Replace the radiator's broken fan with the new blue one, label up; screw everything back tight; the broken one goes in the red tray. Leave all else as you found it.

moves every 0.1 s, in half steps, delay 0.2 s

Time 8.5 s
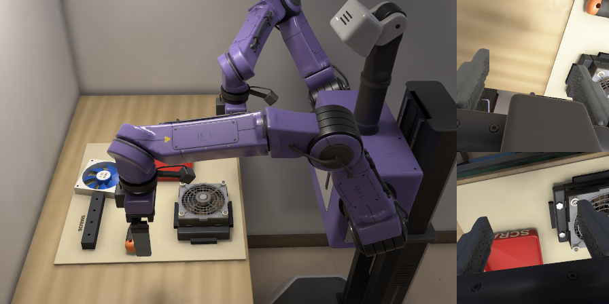C540 R506695494500600500505500400094e537635572 L462687409500600500495500600094e546626411

hold
R500496500 L500496500
R500484500e500484500 L500484500e500484500
R500466500e500466500 L500466500e500466500
R500446500e501448498 L500446500e500450500
R502432501e504440498 L500432500e500442500
R502430501e504438498 L500430500e500440500
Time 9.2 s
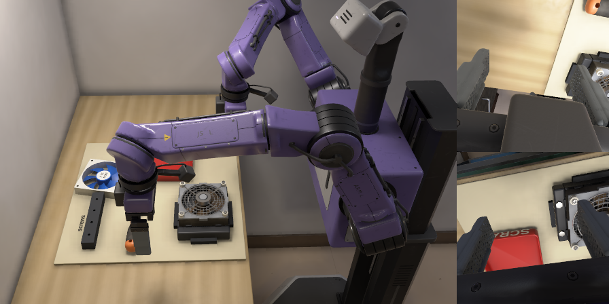C540 R506693494500600500505500400094e538634572 L462685409500600500495500600094e546624411

R500434500e503438500 L500434500e500440500
R500438500e500440500 L500438500e500440500
R500440500e500440500 L500440500e500440500
R500442500e500440500 L500442500e500440500
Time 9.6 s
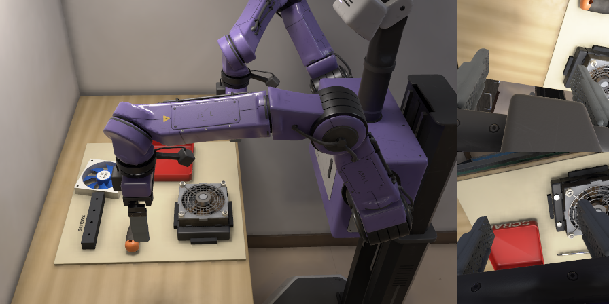C540 R506683494500600500505500400094e538624572 L462675409500600500495500600094e546616411

R501446498e497442500 L502446501e500440500
R501458498e494448500 L502458501e500444500
hold
R500490500
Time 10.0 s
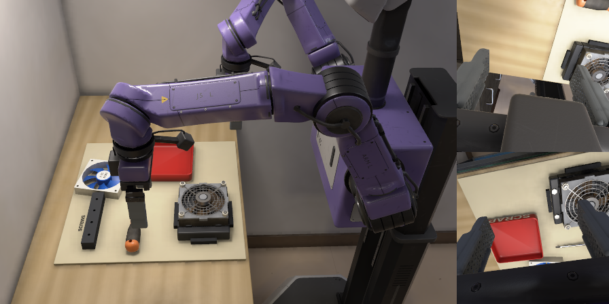C540 R506674494500600500505500400094e538615572 L462666409500600500495500600094e546606411

hold
hold
hold
hold
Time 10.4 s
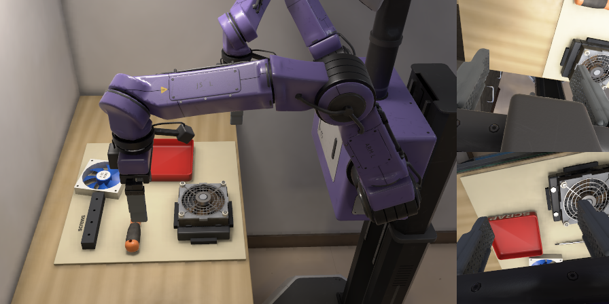C540 R506671494500600500505500400094e537611572 L462663409500600500495500600094e546602411

B500500498
B500500487
B500500468
R500500503 B500500449
L499498507 B500500437
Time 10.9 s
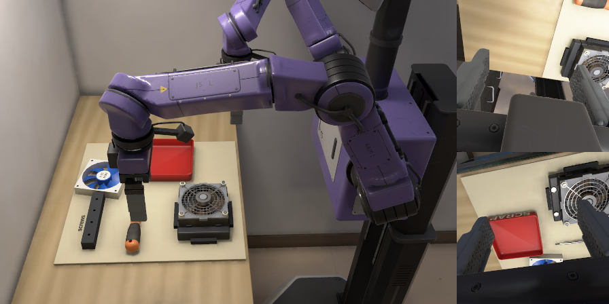C540 R506671494500600500504500400094e538611572 L461663410500600500496500600094e545602411

L499498507 B500500434
R502498504 B500500439
B500500453
R500498497 B500500473
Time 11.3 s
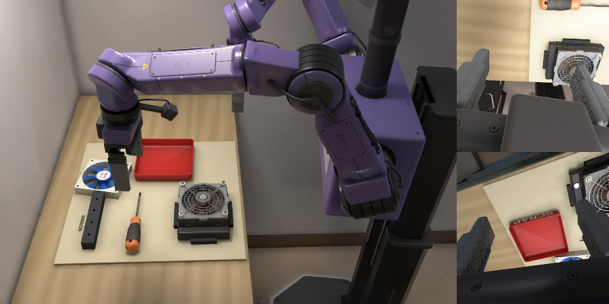C540 R510671509500600500489500401094e553611580 L452663432500600500511500599094e535602420

L500500494
R497500495 L501500493
R498500496
hold
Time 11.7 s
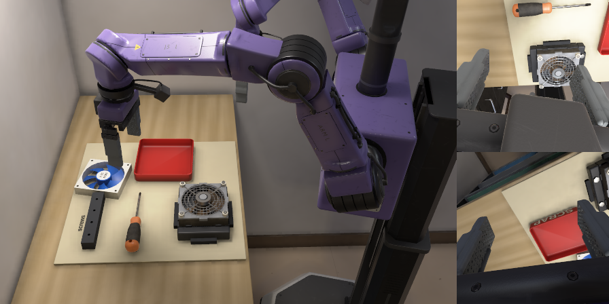C540 R513671517500600500480500402094e563611584 L448663446500600500520500598094e530602426

L502500501
hold
hold
hold
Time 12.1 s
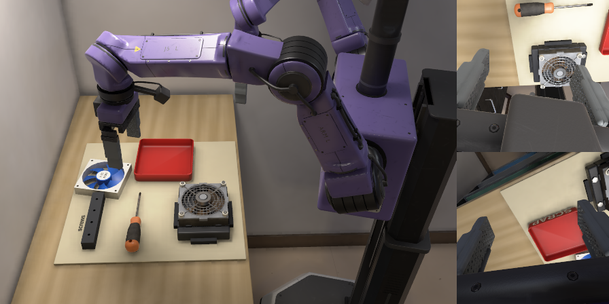C540 R512671516500600500480500402094e562611583 L448663444500600500520500598094e530602425

hold
L502508501500504497500
L505526507498514493500e485508490
L508554515496530486500e469518481
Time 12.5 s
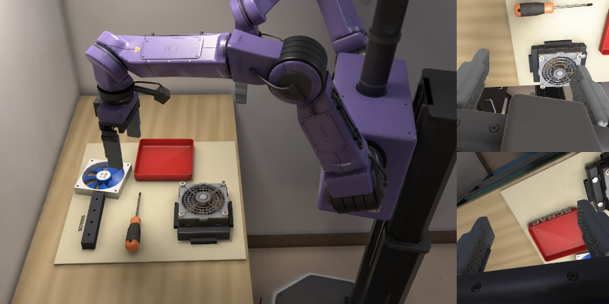C540 R512671516500600500480500402094e562611583 L448663444500600500520500598094e530602425

L515584523496548481500e451530469
L518606531495566478500e436546459
L521620537498582475500e425560447
L522622542501594477500e418576436
